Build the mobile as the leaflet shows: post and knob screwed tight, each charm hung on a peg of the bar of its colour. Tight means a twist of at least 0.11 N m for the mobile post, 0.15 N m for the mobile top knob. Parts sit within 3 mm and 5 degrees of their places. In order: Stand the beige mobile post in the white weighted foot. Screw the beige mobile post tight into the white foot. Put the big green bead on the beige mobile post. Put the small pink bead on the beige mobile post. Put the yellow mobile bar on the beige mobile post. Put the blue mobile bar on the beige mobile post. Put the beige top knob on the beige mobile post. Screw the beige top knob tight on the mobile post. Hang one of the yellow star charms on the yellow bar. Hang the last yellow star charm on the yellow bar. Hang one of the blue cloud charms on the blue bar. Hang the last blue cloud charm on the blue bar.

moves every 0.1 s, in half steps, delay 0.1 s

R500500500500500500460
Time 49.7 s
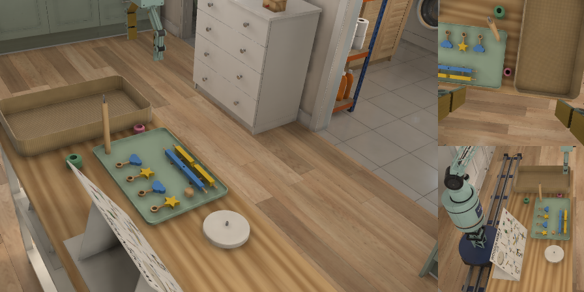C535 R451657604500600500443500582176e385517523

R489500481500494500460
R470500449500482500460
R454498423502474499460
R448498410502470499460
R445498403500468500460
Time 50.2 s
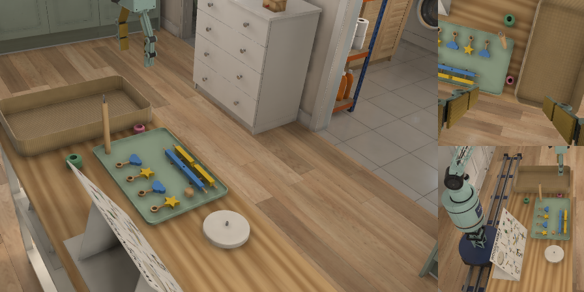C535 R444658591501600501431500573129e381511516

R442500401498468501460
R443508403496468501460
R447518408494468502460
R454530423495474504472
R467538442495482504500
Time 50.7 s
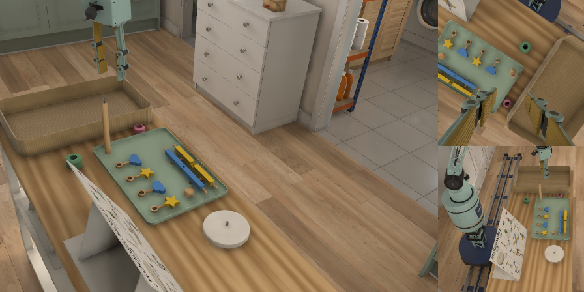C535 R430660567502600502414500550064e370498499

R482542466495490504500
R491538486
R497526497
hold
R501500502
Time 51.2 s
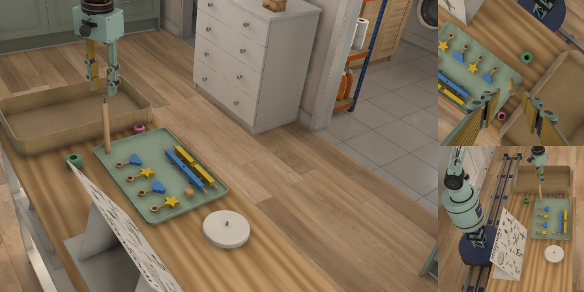C535 R425670559500600501409500542051e371498499

hold
hold
R499520498
R499550496
R499572498
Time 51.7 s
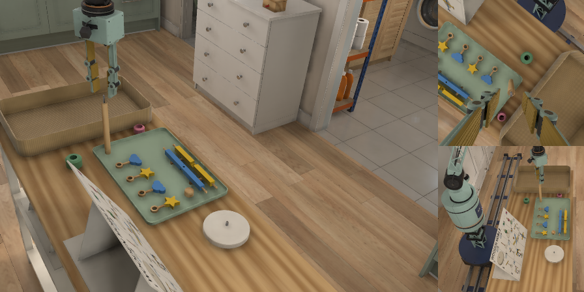C535 R425673559500600500409500542051e372499500

R499574498
R500560500499500498500
R500542500
R497522499
R500508500
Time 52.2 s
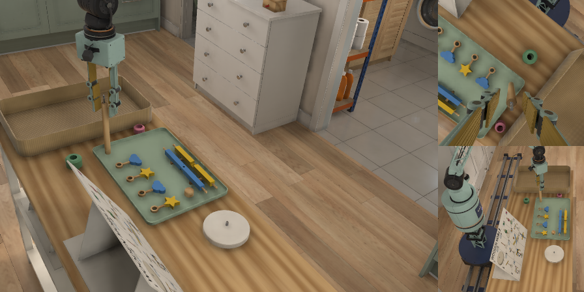C535 R425689558500600499409500542051e380507509

R500502500
R500500500500500500461
hold
hold
hold
hold
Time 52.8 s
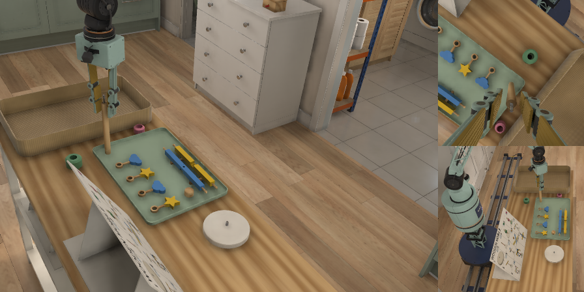C535 R425690558500600499409500542033e381507510

hold
hold
R500500500500500500492
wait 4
R500478500
R500454500
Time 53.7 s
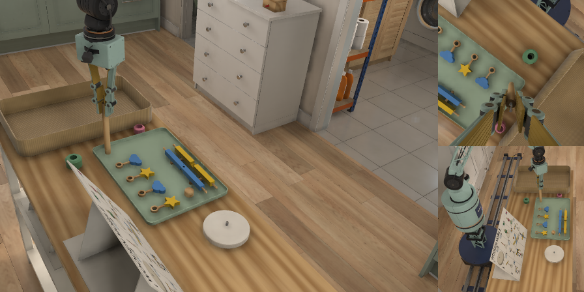C535 R425689558500600499409500542019e381507510

R499444498
R502450499
R511454494
R520458485
R534472471500494500500
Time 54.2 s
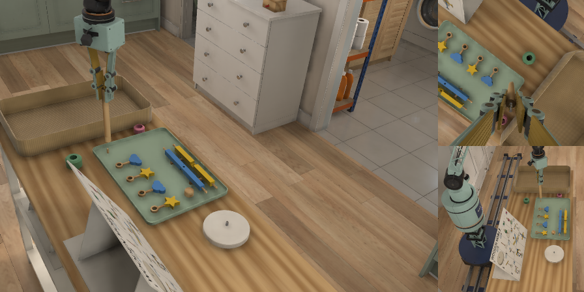C535 R427675557500600500409500542019e375501502

R548482460500484500500
R566488447498472501500
R581492436498460501500
R587498427498456501500
R589500427497454499500
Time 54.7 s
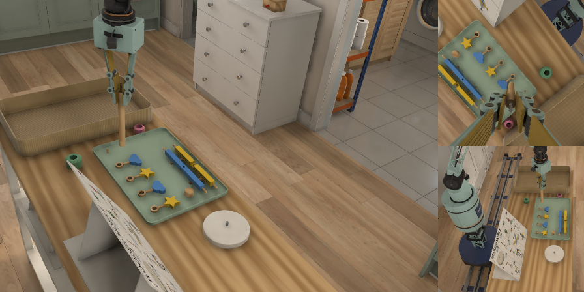C535 R441671545498600500403498522019e381500494

R589500427497454499500
R589500429497454499500
R589500429497452497500
R587500427497452497500
R587500427499452496500
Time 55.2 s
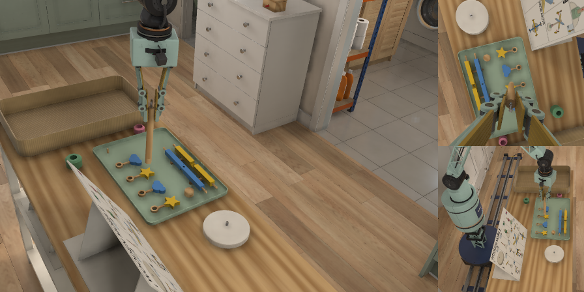C535 R469671524496600500404496472019e395504484

R589502429499452496500
R589502429499452496500
R587500427499450496500
R589500427501450496500
R589500429501450496500
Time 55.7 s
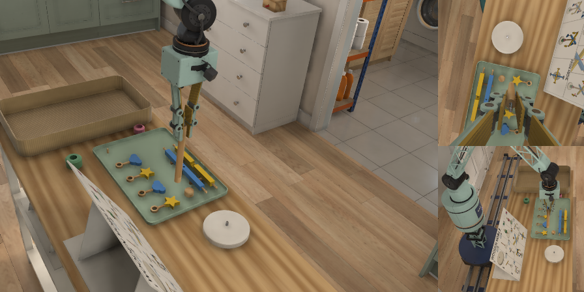C535 R493671504496600500428497431019e409510475

R589502429500448494500
R589502429500448494500
R588502429499448492500
R584506432497450492500
R568518445498458494500
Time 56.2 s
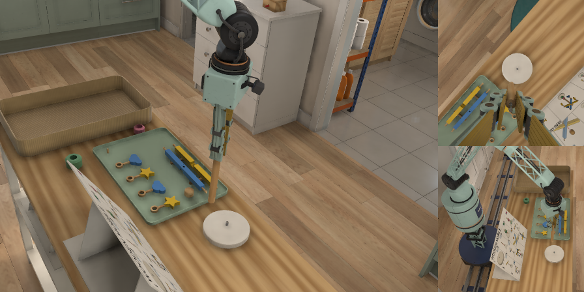C535 R517671484498600501470500405019e423518464

R552530461499468496500
R527536480497484497500
R509534495
R499522503
R497506503499500496500
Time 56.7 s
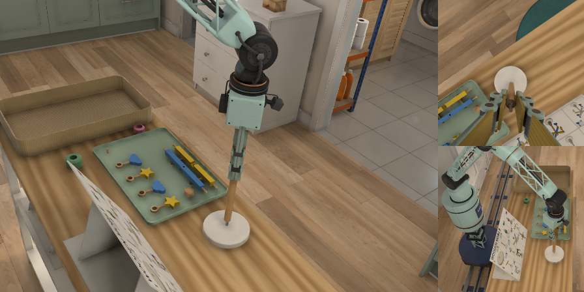C535 R527679476499600500488500401019e432526460

hold
R501498502
hold
hold
R501502502
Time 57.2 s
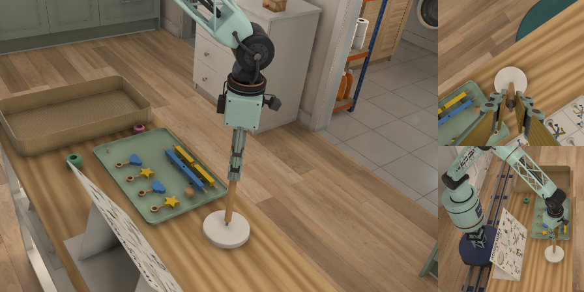C535 R527679477500600499488499401019e432526461

R499506503
R499508503
R499508503
R500508500
R500510500
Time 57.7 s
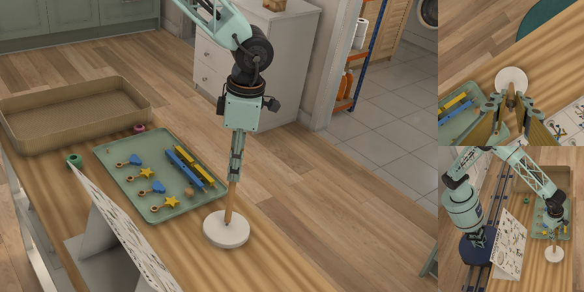C535 R527681477500600499488499401019e432527461

R500510500
R500510500
R500510500
R500510500
R500508500
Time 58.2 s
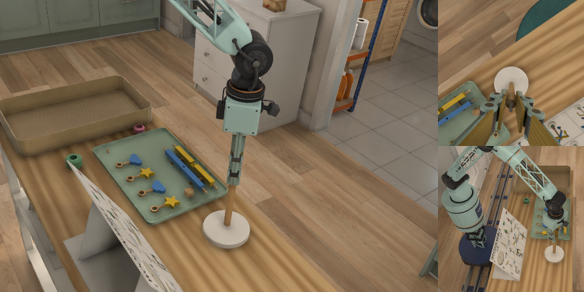C535 R527683477500600499488499401019e433528461

hold
R501500502
hold
hold
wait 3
R499500504500522500500
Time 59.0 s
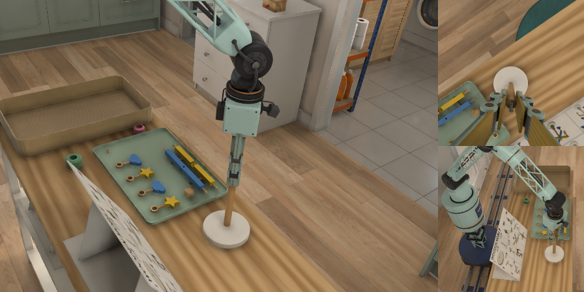C535 R527684477500600499488499401019e434528461

R499500504500548500500
R499500504502564499500
R501500504502574499500
R501500504502580499500
R501500504502580499500
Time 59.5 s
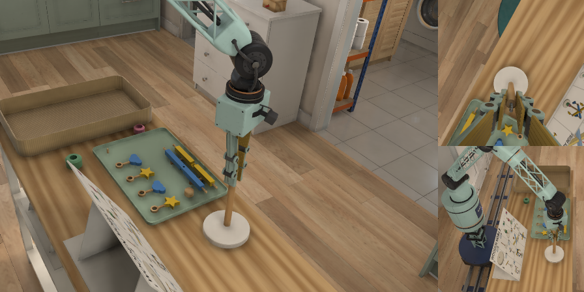C535 R527684477500600499439499421019e434528461

R499500504502580499500
R501500504502580499500
R501500504502580499500
R501502504502580499500
R499502504502580499500
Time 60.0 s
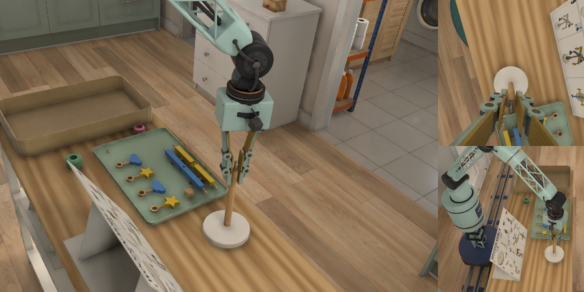C535 R527684477500600499401500486019e434528461

R499502504502580499500
R501502504502580499500
R501500504502580499500
R501500504500580500500
R499500504500580500500
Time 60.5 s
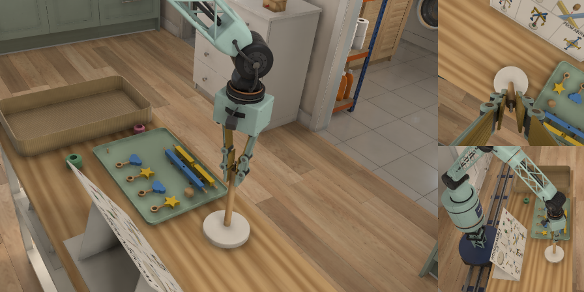C535 R526684477500600500419500559019e434528461

R501500504502580499500
R501502502502580499500
R501502502502580499500
R501500504500580500500
R501500504500580500500
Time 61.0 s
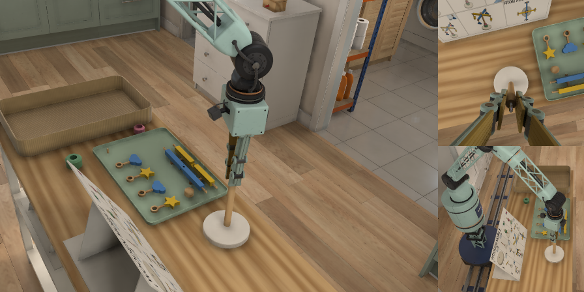C535 R526684477500600500483500599019e434528461

R501500504500578500500
R501500504501580497500
R501500504501580497500
R501500504500580500500
R501500504502580499500
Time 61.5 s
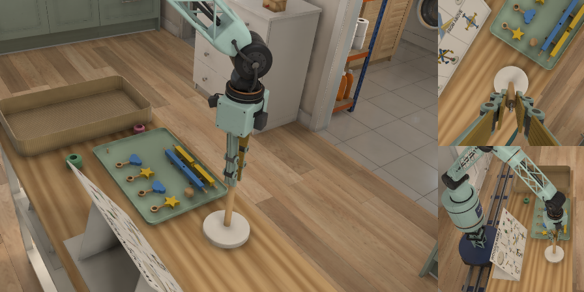C535 R526684477500600499556500583019e434528461

R501500504502580499500
R501500504502580499500
R501500504502580499500
R501500502501580497500
R501500504502580499500
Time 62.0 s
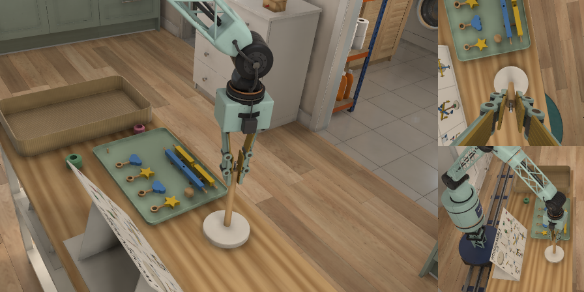C535 R526684477500600499598500520019e434528461

R501500504500580500500
R501500504500580500500
R499500504502580499500
R501500504502580499500
R501500502502578499500
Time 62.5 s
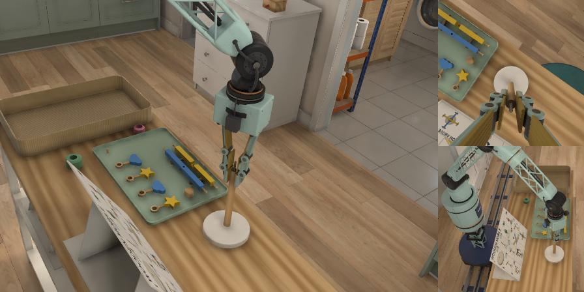C535 R526684477500600499584500446019e434528461

R501500504502574499500
R499500504499564498500
R499500504500546500500
R501500504500530500514
R501502502502514499508
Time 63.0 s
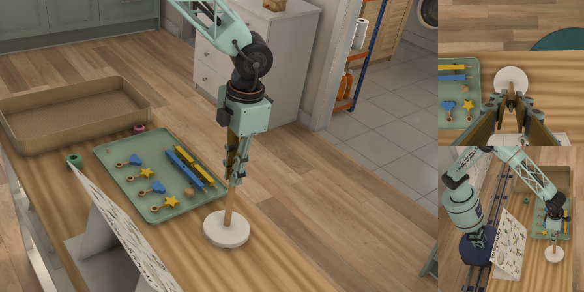C535 R526684477500600499542499409019e434528461

R499500503502504499500
R500500500
R500500500500494500500
R500502500500472500500
R500500500500450500500
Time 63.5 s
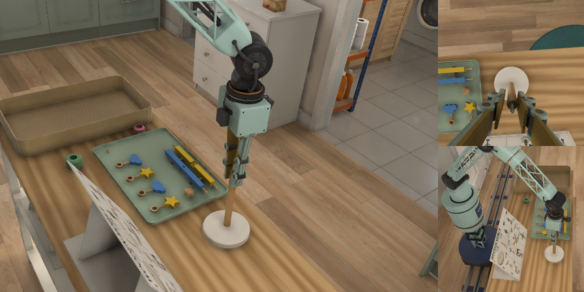C535 R526684477500600500543500409027e434528461

R500500500500434500500
R500500500500424500500
R500500500500422500500
R500500500500422500500
R500500500500422500500
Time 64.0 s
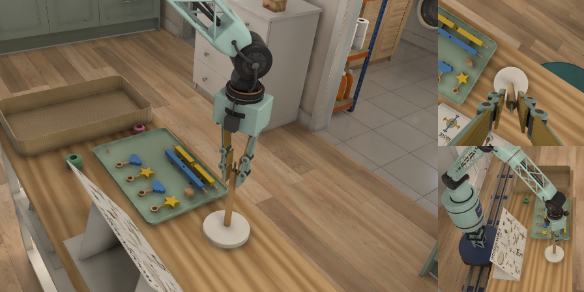C535 R526684477500600500590500456027e434528461

R500500500500422500500
R500500500500422500500
R500500500500422500500
R500500500498422501500
R500500500498422501500
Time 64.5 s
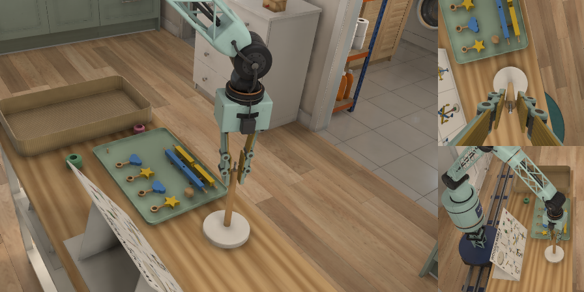C535 R526684477500600500595500531027e434528461

R501500502500422500500
R500500500500422500500
R500500500500422500500
R500500500501422502500
R500500500501422502500
